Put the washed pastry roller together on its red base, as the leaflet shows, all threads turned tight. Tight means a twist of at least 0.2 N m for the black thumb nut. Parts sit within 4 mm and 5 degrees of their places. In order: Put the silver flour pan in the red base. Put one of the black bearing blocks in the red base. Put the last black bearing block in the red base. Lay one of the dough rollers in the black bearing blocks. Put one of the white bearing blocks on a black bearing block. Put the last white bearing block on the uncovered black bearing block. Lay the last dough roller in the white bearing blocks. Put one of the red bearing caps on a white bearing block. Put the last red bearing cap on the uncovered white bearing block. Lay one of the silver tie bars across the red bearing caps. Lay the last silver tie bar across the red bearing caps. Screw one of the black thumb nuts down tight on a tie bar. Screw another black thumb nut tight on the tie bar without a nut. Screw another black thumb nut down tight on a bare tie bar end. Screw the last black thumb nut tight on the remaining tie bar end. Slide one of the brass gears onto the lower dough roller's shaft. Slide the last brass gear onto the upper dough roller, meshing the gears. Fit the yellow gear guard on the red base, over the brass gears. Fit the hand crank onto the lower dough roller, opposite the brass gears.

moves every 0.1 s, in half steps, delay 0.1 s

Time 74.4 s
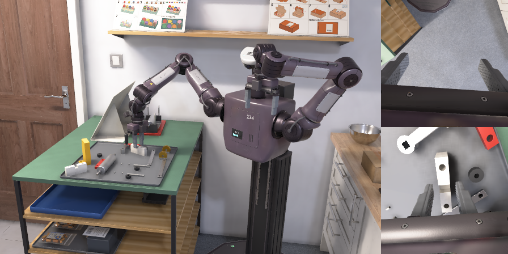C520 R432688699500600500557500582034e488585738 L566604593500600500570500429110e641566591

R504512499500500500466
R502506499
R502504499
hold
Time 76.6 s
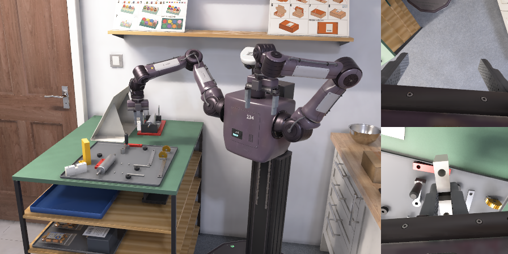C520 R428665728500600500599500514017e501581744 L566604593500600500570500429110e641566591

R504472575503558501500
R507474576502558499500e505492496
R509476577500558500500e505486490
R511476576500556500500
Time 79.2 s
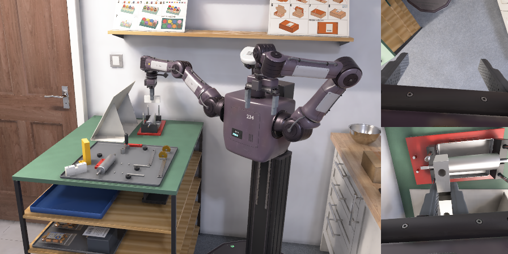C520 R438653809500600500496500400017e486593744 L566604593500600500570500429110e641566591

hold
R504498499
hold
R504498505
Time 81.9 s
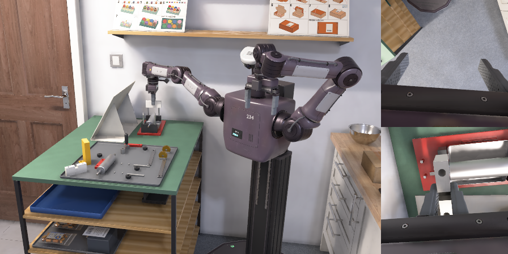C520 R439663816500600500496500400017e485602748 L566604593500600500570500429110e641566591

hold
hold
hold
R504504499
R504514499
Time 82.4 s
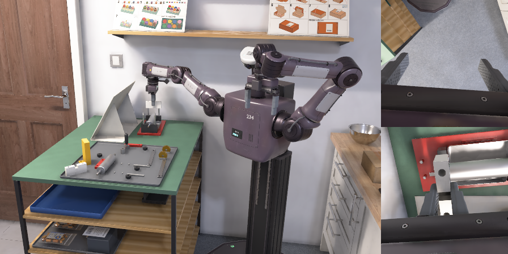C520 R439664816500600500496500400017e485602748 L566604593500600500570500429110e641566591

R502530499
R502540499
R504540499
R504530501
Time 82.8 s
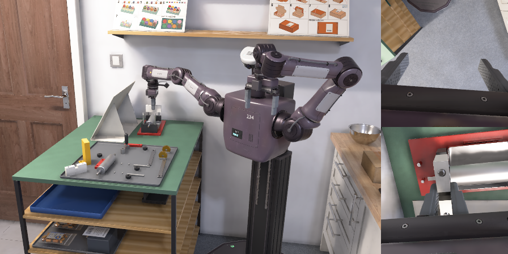C520 R439671816500600500496500400017e485604750 L566604593500600500570500429110e641566591

R504520499
R504512499500500500512
R504506499
hold
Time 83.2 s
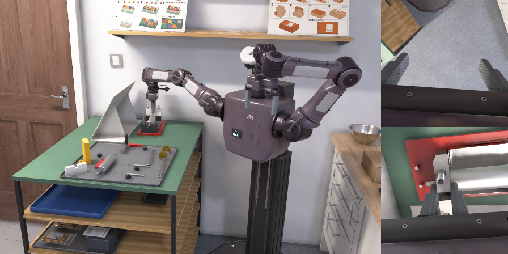C520 R439676816500600500495500400017e486606751 L566604593500600500570500429110e641566591

hold
hold
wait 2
R502500499
hold
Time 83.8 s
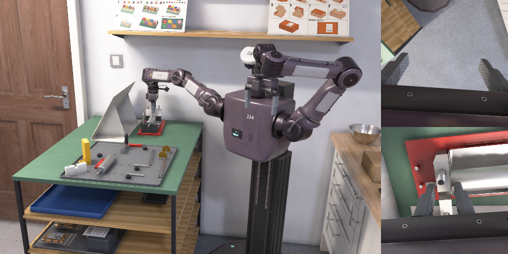C520 R439676816500600500495500400029e486606751 L566604593500600500570500429110e641566591

hold
hold
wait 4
R504488499
R504476499
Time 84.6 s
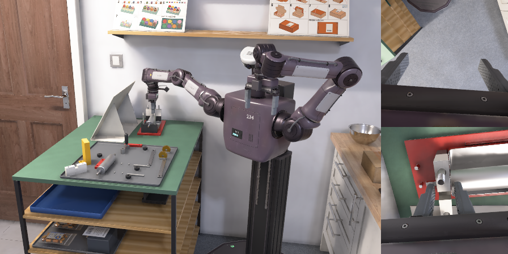C520 R439675816500600500496500400029e486606751 L566604593500600500570500429110e641566591

R503466497501496502500
R503458491501490502500
R504448475500480500500
R504444456500472500500
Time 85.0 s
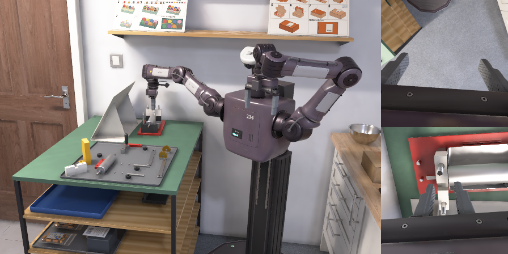C520 R439667814499600500504500400029e487599749 L566604593500600500570500429110e641566591

R502450436500466500500
R501460422498464501500
R500470411498464501500
R496478406499464498540
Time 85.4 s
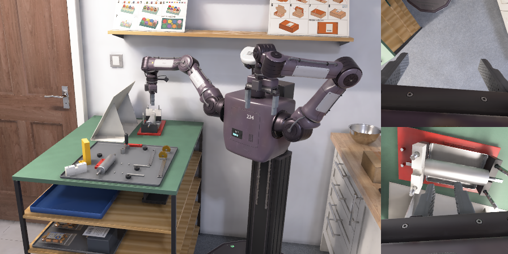C520 R438658800499600500527500404029e495588747 L566604593500600500570500429110e641566591

R493484405499464498540
R490490402500464500540e533466485
R488494401498464501540
R486498401498464501540
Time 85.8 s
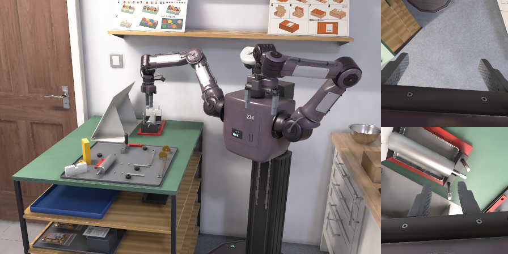C520 R436655778500600501553501415048e505579744 L566604593500600500570500429110e641566591

R482500403498464501540
R478502404500464500540
R474506403500464500539
R471508407498464501500
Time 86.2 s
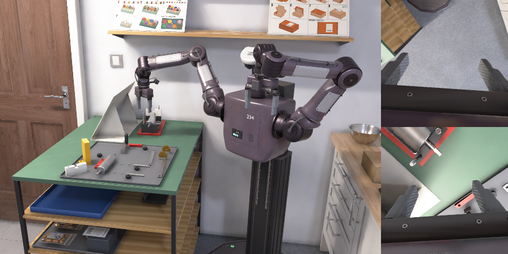C520 R431656756500600501575501433092e507575741 L566604593500600500570500429110e641566591

R465510408498464501500
R462512412500464500500e458512487
R459514415500462500500
R455514416498462501500
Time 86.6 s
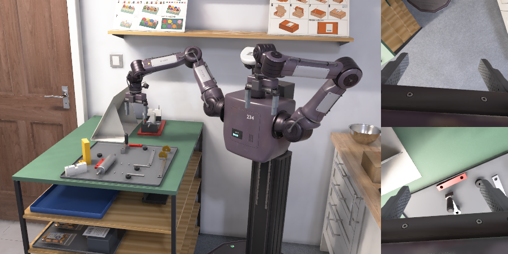C520 R423659736500600501590501457109e500576738 L566604593500600500570500429110e641566591

R450514420498464501500
R447516423500464500500
R443518426500464500500
R443520431498464501500
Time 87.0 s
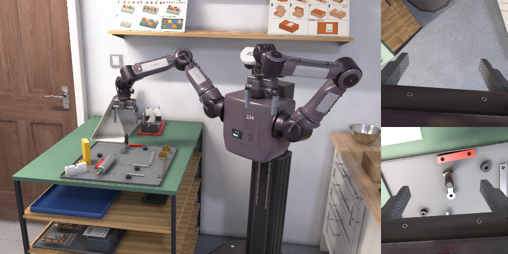C520 R411663718500600501599500485109e488578729 L566604593500600500570500429110e641566591

R438522436499464503500
R435522440499464503500
R433522445499464503500
R433524451501464502500
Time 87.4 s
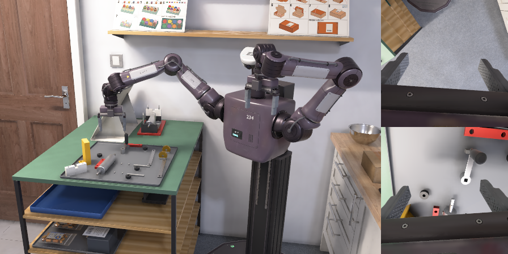C520 R396668703500600500599500513109e475582715 L566604593500600500570500429110e641566591

R433526459500466500500
R435524469499468503500
R446520484499474503500
R458516495499480503500
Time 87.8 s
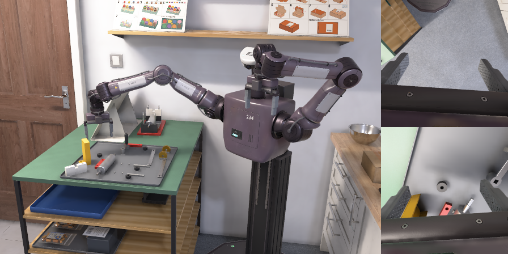C520 R381675695501600500593499538109e465593700 L566605593500600500570500429110e641566591

R473510501499486503500
R486504503501492502500
R496500501501496502500
hold
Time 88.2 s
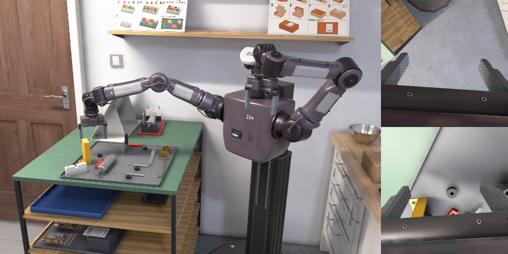C520 R375678695500600500589500546109e461601695 L566604593500600500570500429110e641566591

hold
hold
hold
B504503505
B510508514
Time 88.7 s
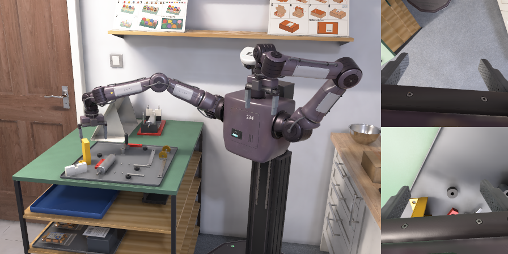C520 R375678695500600500588500547109e461601695 L566604593500600500570500429110e641566591

B517513523
B524519532
B530524541
B535529549
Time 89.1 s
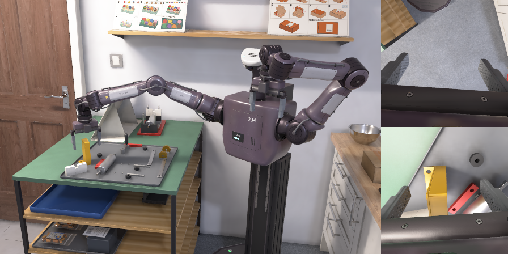C520 R373678667500600500584500554109e458601678 L571604581500600500576500435110e645566586

B540532555
B544536560
B547539565
B548541569
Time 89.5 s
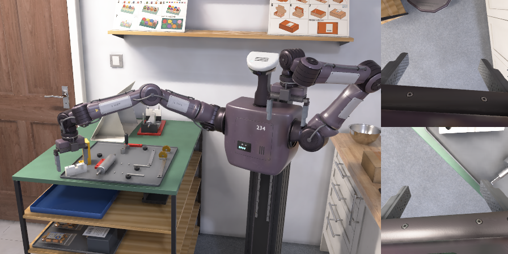C520 R375678606500600500573500568109e457600635 L585604556500600500586500449110e657566575

B550542571
B551543571
B550543570
B548541568
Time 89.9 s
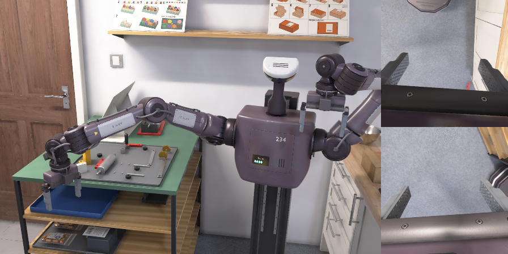C520 R392678532500600500557500582109e466600579 L608605530500600500595500469110e674566565

B546539565
R502496506 B543536561
B539533555
B535528548
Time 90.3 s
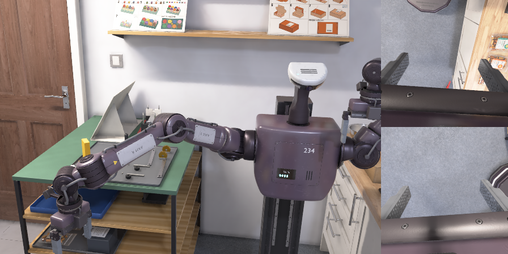C520 R421678471500600500540500592109e485600531 L634605511500600500599500489110e692566559

B529523540
B523518532
B517513523
B510507513
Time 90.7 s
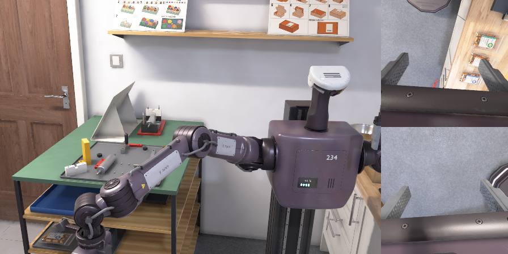C520 R446677437500600500528500596109e504600499 L652605503500600500600500501110e705566556

B502502503
B492499493
B482498483
B471497473
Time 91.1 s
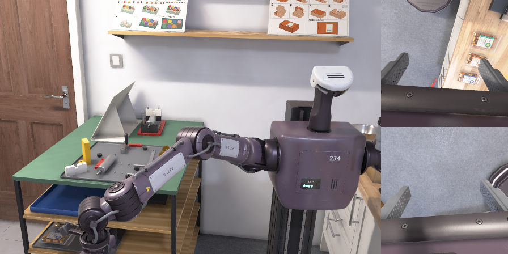C520 R445678439500600500529500596109e505600499 L651605503500600500600500500110e705566557

B461496464
B452495456
B445494449
B440494444
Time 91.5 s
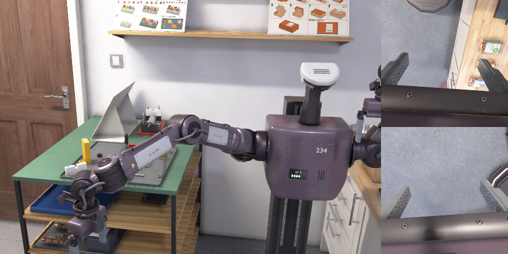C520 R428678479500600500540500592109e496600528 L641605518500600500599500488110e702566563

B437495441
B436495440
B437495442
B440495444
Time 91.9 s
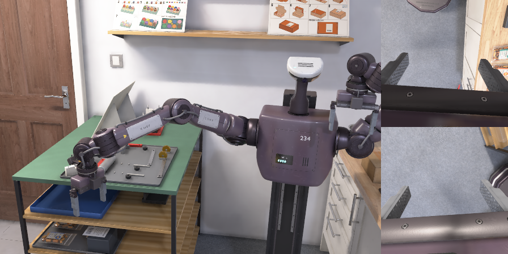C520 R413678542500600500556500583109e489600576 L629604542500600500595500470110e698566574

B445495448
B451495454
B459496462
B469496471
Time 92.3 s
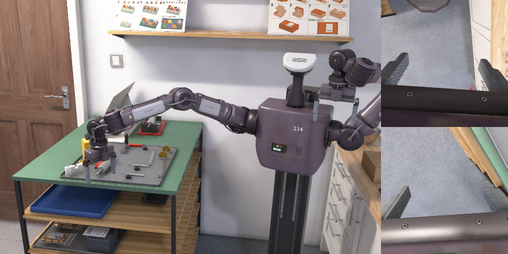C520 R410678596500600500568500573109e490601620 L623604563500600500590500456110e695566584

B479497480
B490499491
B500495496
B507485495
